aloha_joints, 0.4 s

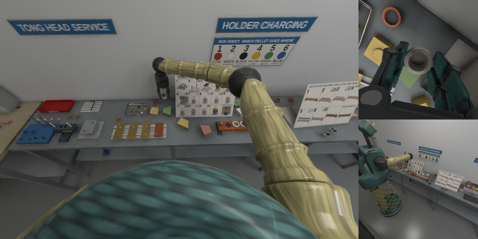R joints 87 -6 77 63 -87 -78 39, 784 290 971, 0 -1 -100, 50 -87 1, 44. Torso joints 801. Base. Camera 121 17 1640, 57 14 -81, 23 -97 0
[1.511, -0.106, 1.337, 1.096, -1.521, -1.354, 0.684, 0.39, 0.801, 0.000, 0.000, 0.000]

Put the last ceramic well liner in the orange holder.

[1.579, -0.008, 1.362, 1.309, -1.503, -1.386, 0.633, 0.36, 0.798, 0.000, 0.000, 0.000]
